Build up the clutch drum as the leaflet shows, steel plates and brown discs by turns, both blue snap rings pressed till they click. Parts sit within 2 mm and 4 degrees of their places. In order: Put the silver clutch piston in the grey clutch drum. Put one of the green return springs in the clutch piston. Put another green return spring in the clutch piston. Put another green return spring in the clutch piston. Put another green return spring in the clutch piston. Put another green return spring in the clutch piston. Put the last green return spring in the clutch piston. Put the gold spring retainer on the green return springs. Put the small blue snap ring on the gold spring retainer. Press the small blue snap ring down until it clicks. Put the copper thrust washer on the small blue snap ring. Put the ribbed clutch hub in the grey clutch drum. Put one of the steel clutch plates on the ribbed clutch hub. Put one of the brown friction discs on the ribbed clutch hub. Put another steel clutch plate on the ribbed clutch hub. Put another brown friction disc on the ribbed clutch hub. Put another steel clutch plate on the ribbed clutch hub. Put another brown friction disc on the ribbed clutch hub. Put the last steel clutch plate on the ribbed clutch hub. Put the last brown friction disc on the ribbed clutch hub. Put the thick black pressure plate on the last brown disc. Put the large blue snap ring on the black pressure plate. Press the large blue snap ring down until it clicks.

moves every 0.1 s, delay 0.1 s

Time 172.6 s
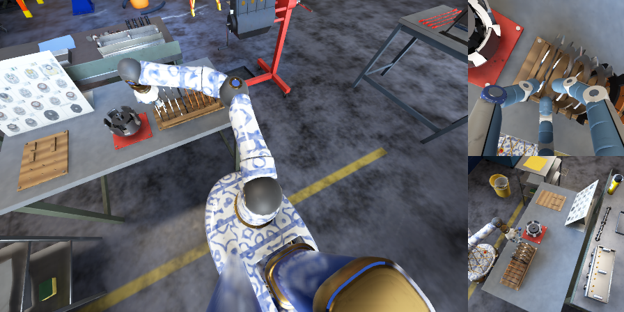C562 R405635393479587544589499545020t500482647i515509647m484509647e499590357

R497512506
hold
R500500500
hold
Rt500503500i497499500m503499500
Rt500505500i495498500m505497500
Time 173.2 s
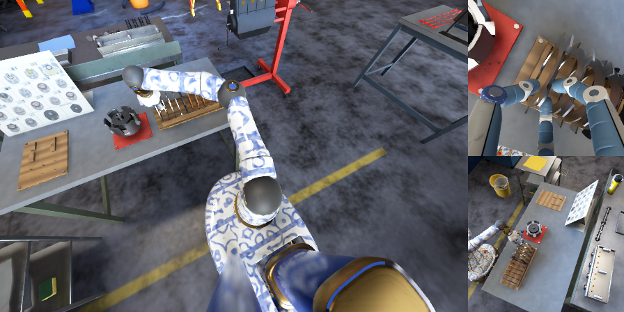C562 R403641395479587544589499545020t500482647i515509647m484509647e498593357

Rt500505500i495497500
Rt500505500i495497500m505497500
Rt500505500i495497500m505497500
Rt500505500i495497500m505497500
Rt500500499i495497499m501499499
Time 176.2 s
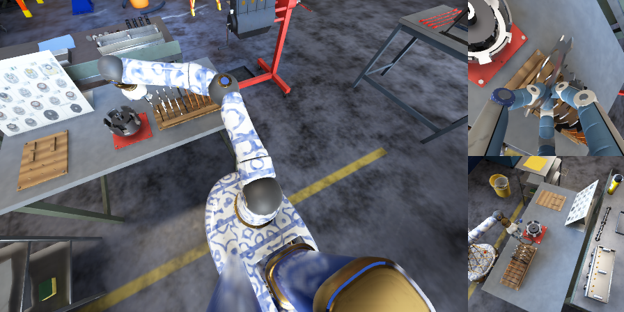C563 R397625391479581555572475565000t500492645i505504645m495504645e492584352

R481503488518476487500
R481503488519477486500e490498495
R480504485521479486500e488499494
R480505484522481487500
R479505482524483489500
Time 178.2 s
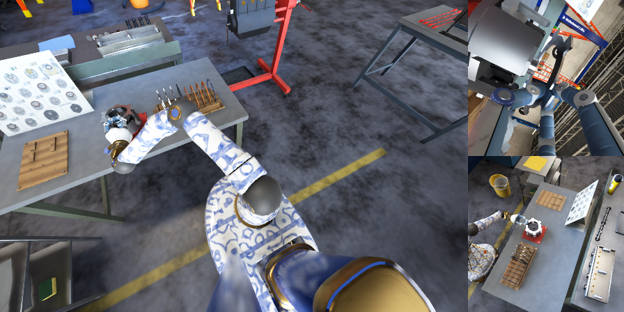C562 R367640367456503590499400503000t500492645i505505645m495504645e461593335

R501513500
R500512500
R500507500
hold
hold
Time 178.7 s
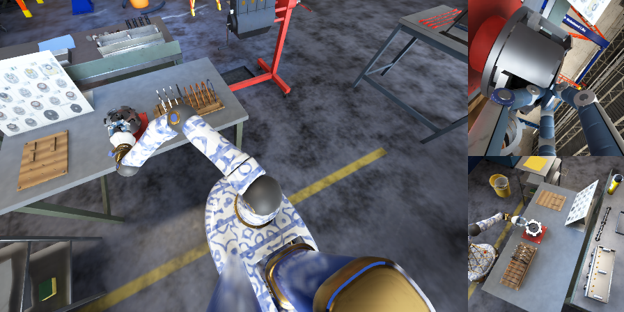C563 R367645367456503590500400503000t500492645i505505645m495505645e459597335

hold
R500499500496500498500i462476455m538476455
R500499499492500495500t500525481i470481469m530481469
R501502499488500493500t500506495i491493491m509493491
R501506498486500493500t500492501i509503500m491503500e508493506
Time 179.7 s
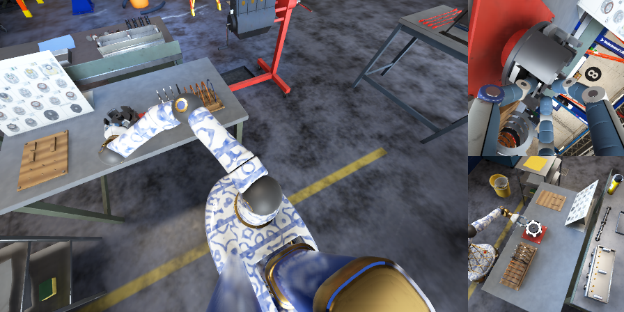C562 R368647365461543582481410538021t500479647i515509647m485509647e465590338

R504496491489500495500t500502500
R505495489494500497500t500503499
R506493488t500503499e503496501
R504495492
hold
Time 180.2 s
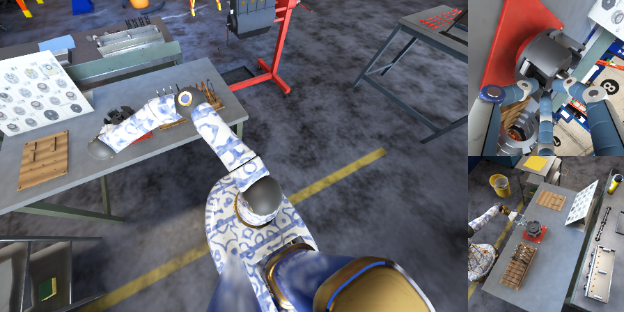C562 R371644359463555575476416549020t500481647i515509647m485509647e468585339

Rt500501500
hold
R501499500499501500500t500502500i499499500m501499500
R504495500494505504500t500504499i495497498m505497498
R509491502488510508500t500501500i499500500m501500500
R523489510483516510500
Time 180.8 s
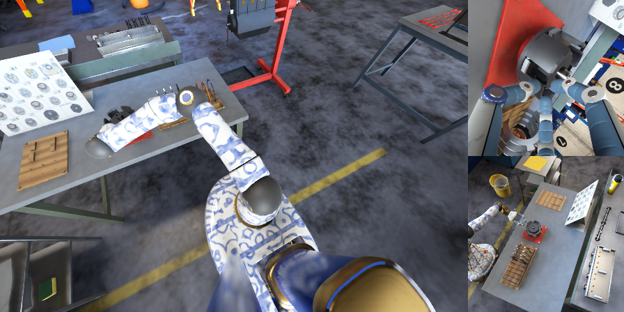C562 R372643359465558574482419555014t500484646i513507646m487507646e469585340

R537489520479520511500e533496521
R547489528478522512500e543497526
R552490532478523511500i501500500m499500500e548497525
R553490534479523510500e551499522
R554489536479523510500e551502519
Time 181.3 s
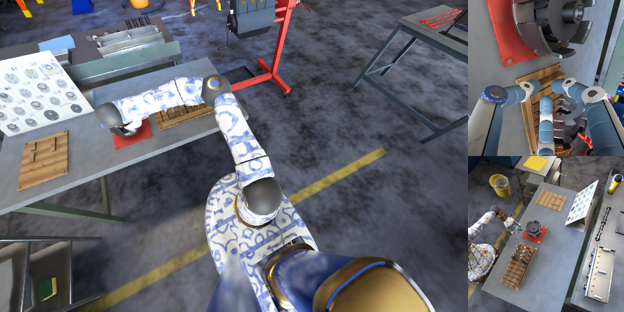C562 R393638371476577559522445580017t500483647i514508647m486508647e486583350

R554489539481524509500e549503515
R553490540482523508500e545503511
R551491542484522507500e540504508
R550491544486521506500e534504505
R548491544487521505500e527504503
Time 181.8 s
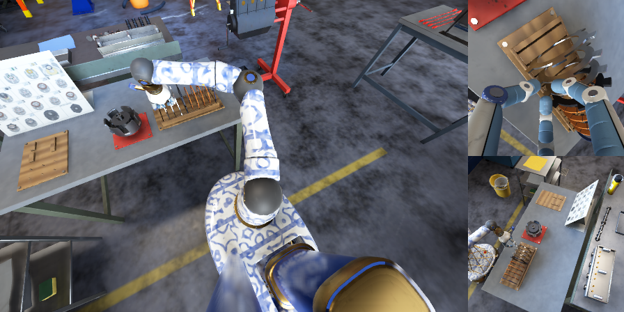C562 R421633391484590540562478575017t500483647i514508647m486508647e511584357

R546491545488520504500e520504502
R545491546489519503500e513503501
R543493544490518502500e507501500
R535498536493515502500e503502501
R524503527495511501500e498506502
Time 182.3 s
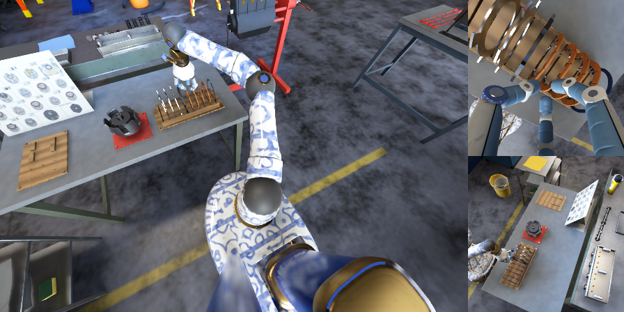C563 R445629414489596525586497552017t500483647i514508647m486508647e521586358

R512504515498506500500e498504501
R503501505
hold
hold
R500500500500500500500
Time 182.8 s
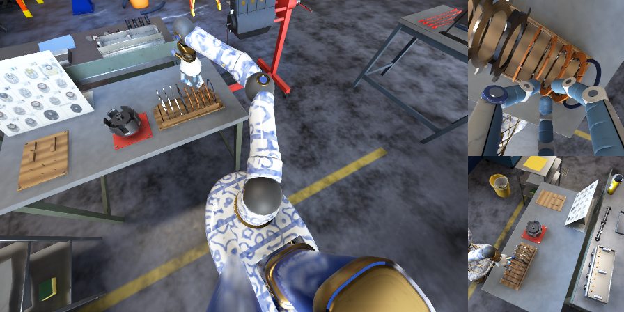C562 R450630420490597523589499545017t500483647i514508647m486508647e521587358

hold
R499507500498499503500
R496519501496498507500
R495526503495498508500
R495526504
R497519503
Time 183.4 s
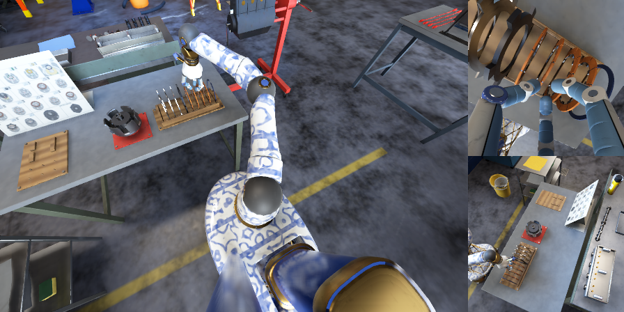C563 R448637420482597517588508547017t500483647i514508647m486508647e523592360

R499509501
hold
hold
hold
Rt500505500i496497500m504497500
hold
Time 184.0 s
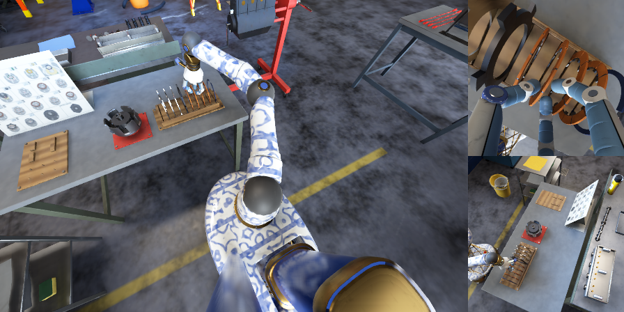C562 R447642421481597517588509547017t500483647i514508647m486508647e523595360

Rt500505500i495497500m505497500
Rt500505500i495498500m505498500
Rt500503500i495498500m505498500
Rt500499500i495497500m501499500
Rt500502499i498498499m502498499
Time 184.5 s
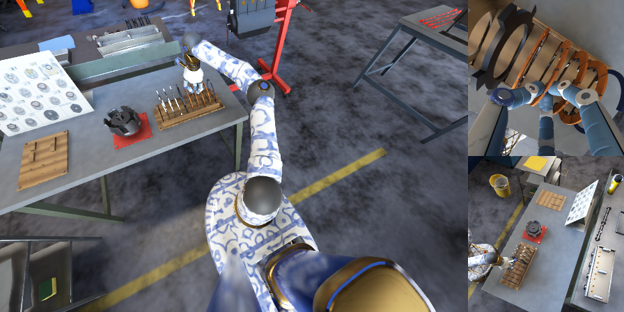C562 R447642421481597517588509547005t500489647i508506648m492506648e523595360

Rt500517491i481488486m519488486
Rt500531479i467480467m534480467
Rt500538469i461476451m540476452
R499499499501500498500t500536470i462477453
R497499498504502493500m538477454
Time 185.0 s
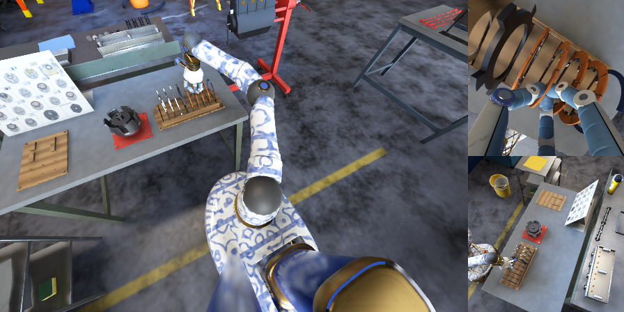C562 R447642421482597517588508547000t500492646i505504645m495504645e523595360

R496499498504502492500
hold
R501499500501501499500
R501499500
hold
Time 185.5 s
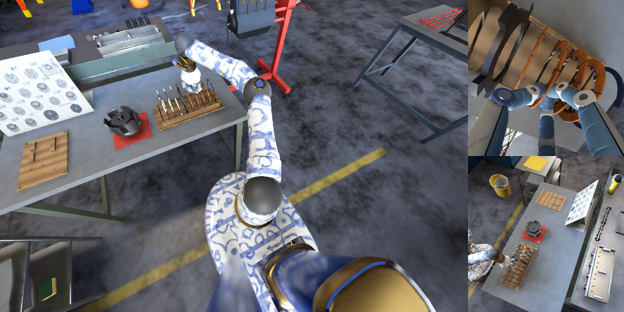C563 R447642420490597522589499545000t500492645i505504645m495504645e520593360

R500494500
R500485500
R500478499
R500476499
R503470498e494489498
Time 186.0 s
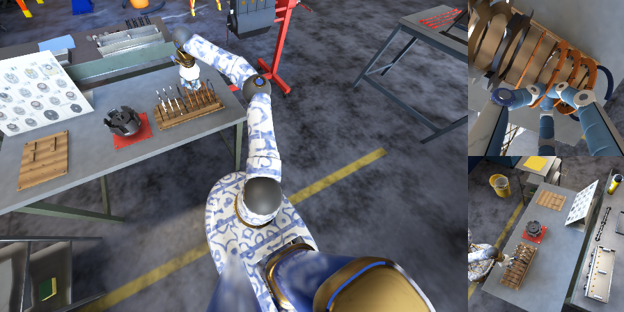C562 R447636420490597522589499545000t500492645i505504645m495504645e519590359

R506460497
R507451494501499499500
R505443491503498499500
R494449485509494499500
R478464477518488498500
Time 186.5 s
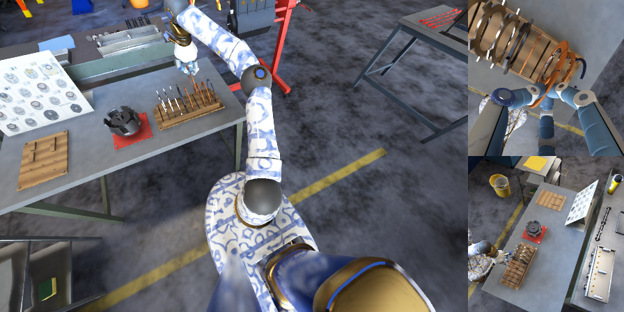C562 R449612418490596525588497547000t500492645i505504645m495504645e517580356

R466482472525484497500
R460496470527483498500e511492496
R457504471527483498500e505497498
R457507471526483498500e497496498
R455509470526482496500e489495498
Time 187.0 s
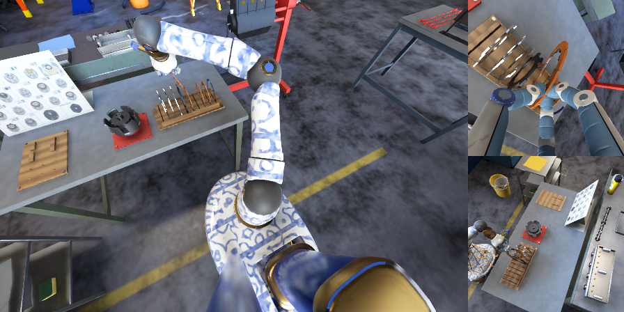C563 R429605405481577561571468562000t500492645i505504645m495504645e521572352

R454512470526482494500e480496498
R453515470526483492500e470498497
R451518469526484490500e460500495
R450520469525486488500e451504493
R450524470524487486500e445509490
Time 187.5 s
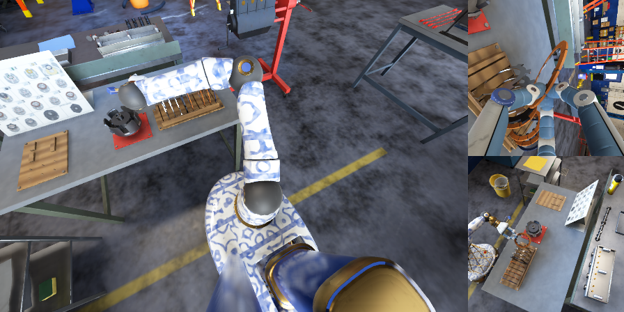C562 R404612389467545583544430556000t500492645i505504645m495504645e508570350

R451526471523489484500e442514487
R451527472523491483500e440518483
R451529472522492483500e441522479
R452530473521492483500e444525475
R460528477518493485500e455525477
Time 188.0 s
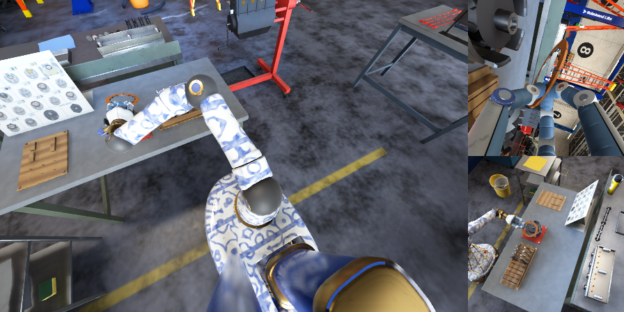C562 R377626374460520589510404526000t500492645i505504645m495504645e477578343

R473527484513495489500e468524483
R486521492507498494500
R495510498t500534472
R499502500
R501500501500500500500
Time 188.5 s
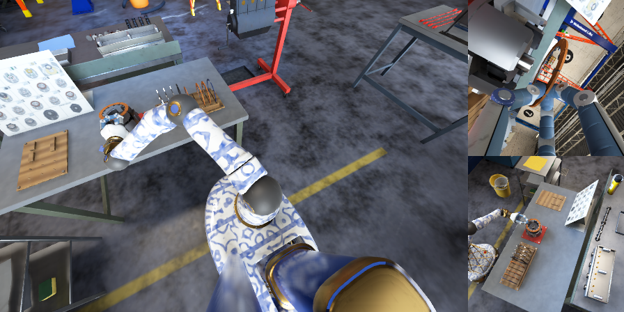C562 R366635367456511589495401510000t500492645i505504645m495504645e462588335

hold
R502503501499499499500
R503510501497499498500
R503514500496499498500
R501515500
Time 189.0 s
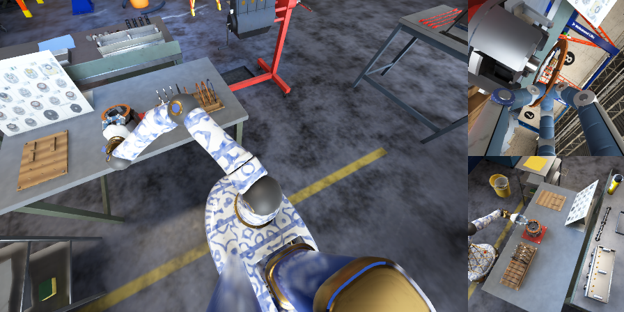C562 R367638368456514589493401512000t500492645i505504645m495504645e463588335

R501513500
R500512500
R500511499
R501511499
R501509499
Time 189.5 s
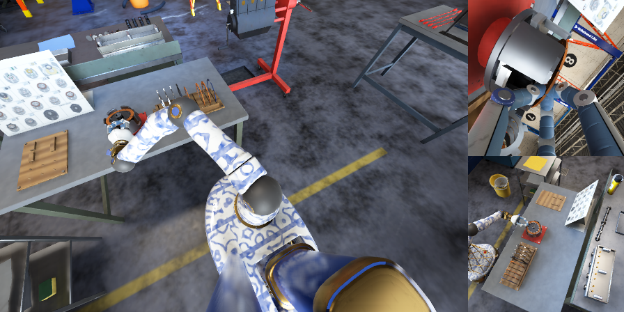C562 R368646367455515588493401514000t500492645i504504645m495504645e461592336

hold
hold
hold
R501499500498500499500t500519488i477486481m523486481
R501499500496501499500t500501500i499500500m501500500
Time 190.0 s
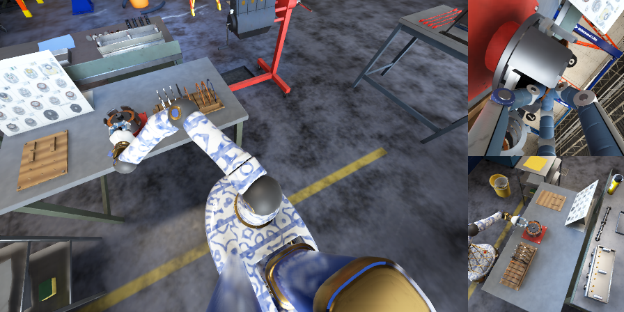C562 R368647367455516588492401514000t500492645i505504645m495504645e461593336

R500499500494501498500t500499500i501500500m499500500
R500500500492500496500t500499500i501500500m499500500e505498505
R500500500488500494500t500498499i501500499m499500499
R500500501485500492500t500498499i501500499m499500499
R499499500482500491500t500493500i508503500m494503500
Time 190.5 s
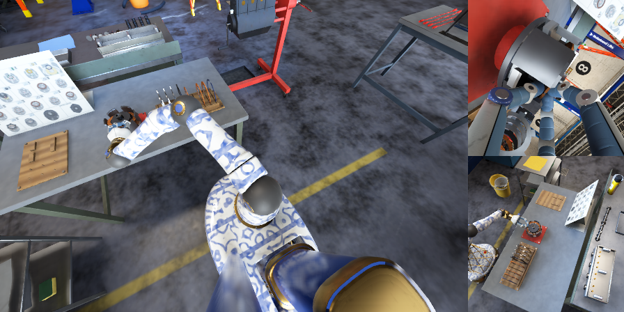C563 R368648367459533585486406530005t500488646i507507646m492506646e464591337

R500499500479500490500t500492500i510503500m493503500
R500497500478499490500t500491501i511502501m494502501
R500496499479499490500t500496501i509501501m496501501
R500495499479499490500e500503502
R499495499480500491500t500502500i504498500
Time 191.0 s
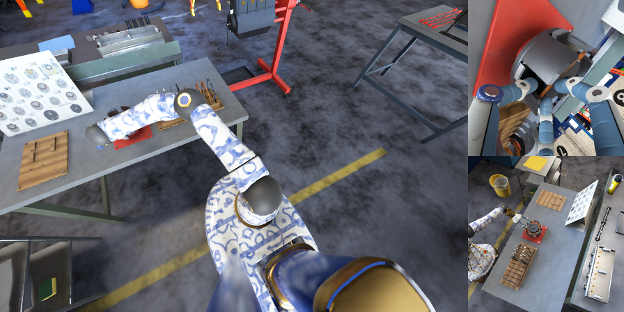C563 R368648367468568566470427561023t500479647i518512647m485509646e467586339

R500492499488500495500t500503500i502497500
R501488497499499500500i501496500
R505485492507500503500i498498500
R507486487510500505500i496499500
R505492490508500504500i496500500
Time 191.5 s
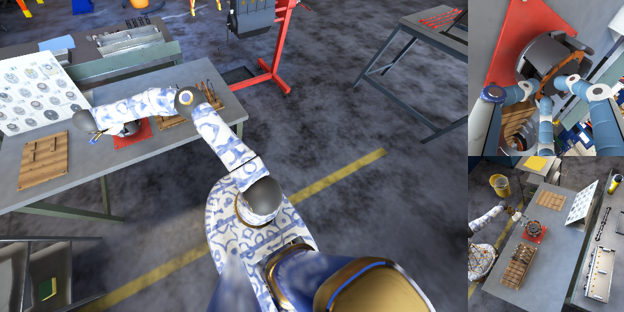C563 R369643364470574560467433567022t500482647i519509647m485509646e468585339

hold
R500499500
hold
R500499500
R499500503498500499500
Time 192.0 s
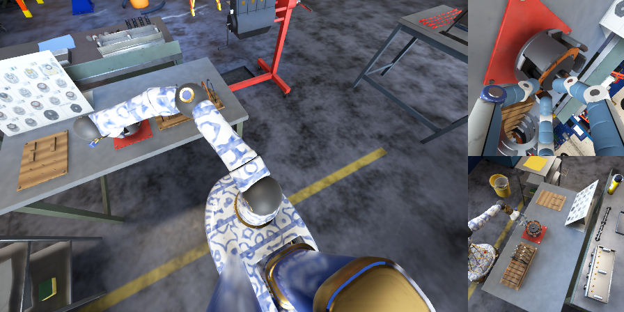C562 R370641363468570564469429563020t500482647i516509647m485509646e469582339

R497500505496500498500
R497499506495500497500
R497499506495500497500
R497500506496500498500
R497500506496500498500
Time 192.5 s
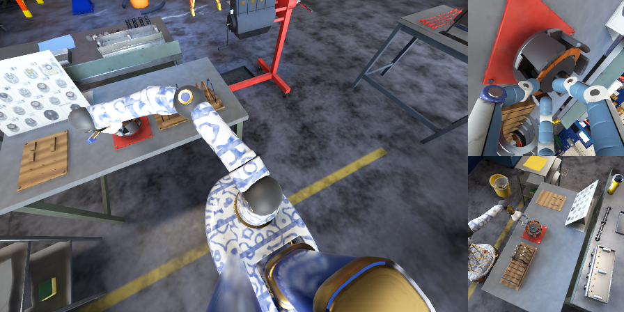C562 R368641365472576558466435568020t500482647i516509647m485509646e468583338

R497500506496500498500
R497500506495500498500
R497499507495500498500
R497499507496500498500
R497500506496500498500
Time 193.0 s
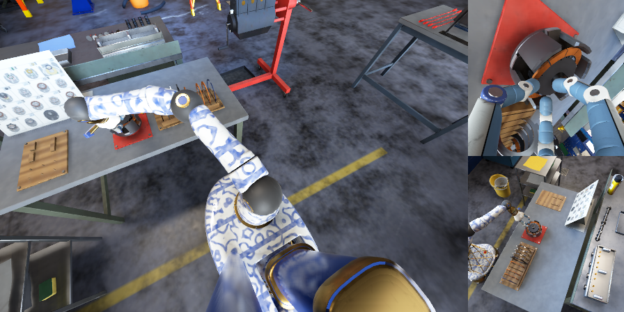C562 R367641368475582552464443574020t500482647i516509647m485509646e465586337

R497500506496500498500
R497500506495500497500
R497500506496500498500
R498502503498499499500
R500504501
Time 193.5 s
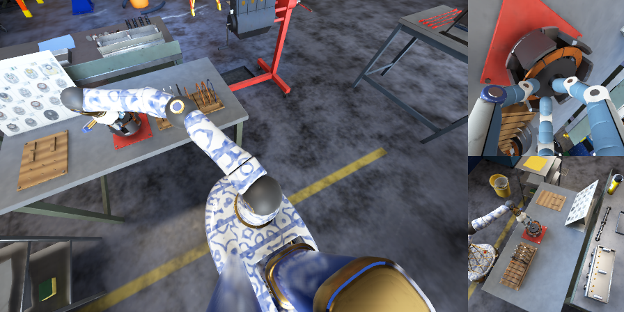C562 R365642371478587545462450578020t500482647i516509647m485509646e461589334

R501505499500500500500
R501506499
R501505499
R501506500
hold
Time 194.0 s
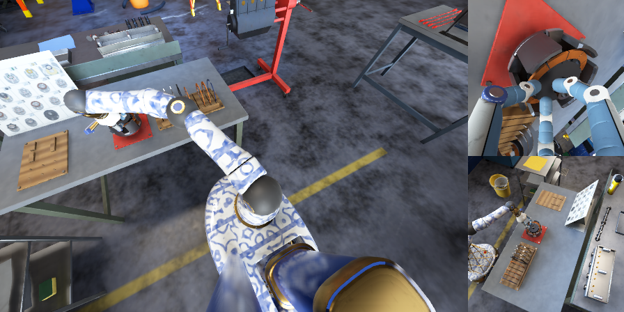C562 R366644371478587545461450578018t500485646i516509647m485509646e461590335

R500502499t500496502
R500497498t500494502
R501492496
R502489495t500494502
R503488496t500496502
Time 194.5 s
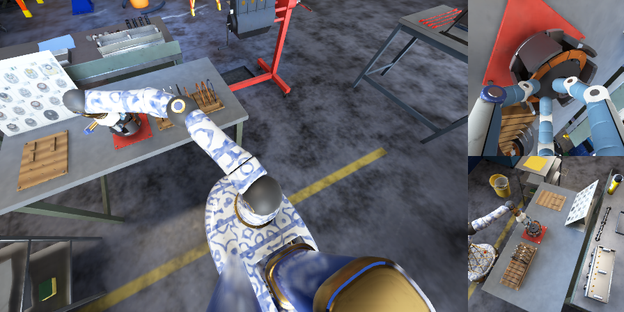C562 R366643370478587545461450578020t500481647i516509647m485509646e461589335

R502493498t500501500
hold
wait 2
R500499500
R495499496t500495500i504503500m495503500
R486498491t500493500i506504500m493504500
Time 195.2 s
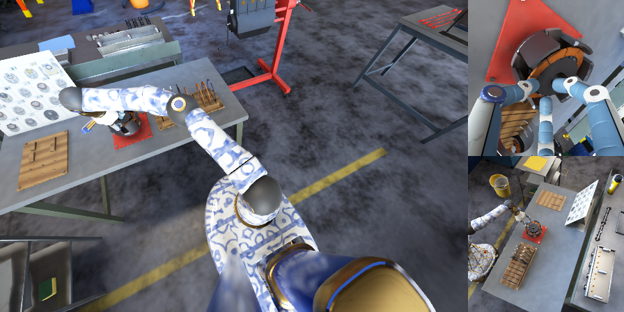C562 R366641369478587545461450578020t500481647i516509647m485509646e462588335

R479498487
R477500485
R482504489500500501500
R490510494
R497514498
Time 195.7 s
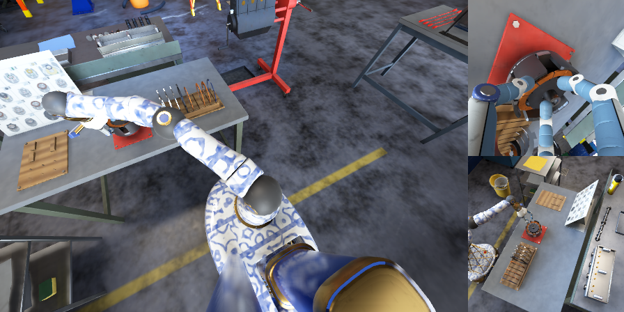C562 R357641363478587544461450578035t500474647i522513647m478513647e452591324

R500515500
R500512499
R500508498
R500505497
R500505496
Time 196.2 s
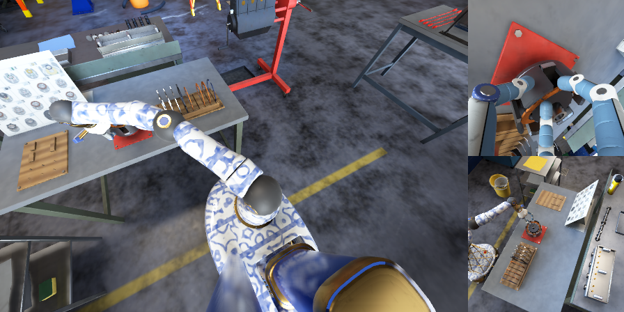C562 R356647362478587545462450578035t500474647i522513647m478514647e452594325

hold
Rm500498500
hold
hold
hold
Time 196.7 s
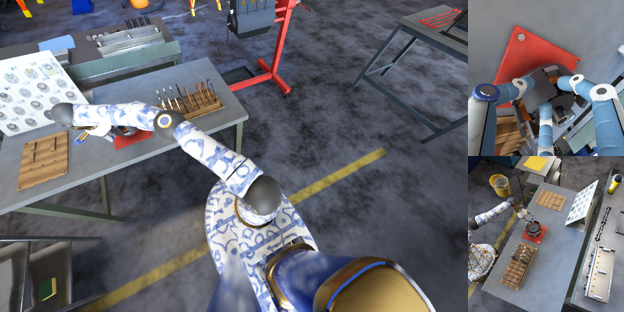C562 R356648361478587545462450578035t500474647i522513647m478513647e452594325

R500489499t500506500i496497500m504498500
R502478499500501500500
R511473500499505502500t500506500i496497500m505498500
R522475503497510505500t500501500i498499500m502499500e523482522
R534479508495517510500t500509496i489494495m511494495
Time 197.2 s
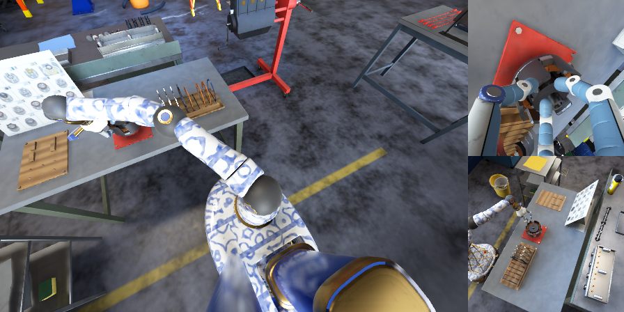C562 R359640361478587545467450580025t500481647i518510647m482511647e454590326

R541483512494523513500t500501500i498499500m502499500
R543486516494526514500t500507497i492496496m507496496
R542489519494527514500t500512495i486492492m514492492
R540492521493527514500t500497501i503502502m498501502
R539494522492526513500e536494519
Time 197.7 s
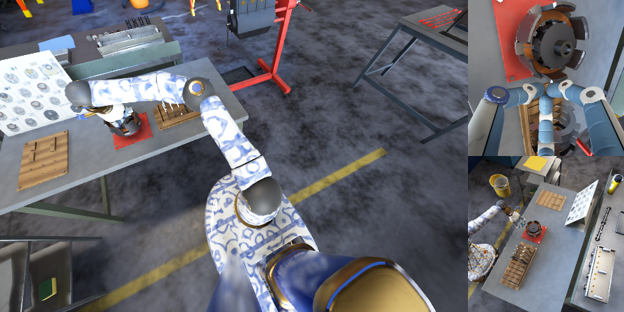C562 R380632369476585547516456588000t500491643i506504641m493504641e475580342

R537495524492526513500
R536498526492527513500
R536499526492527513500
R536500527491526513500m499501500
R535501527491525512500e531503511
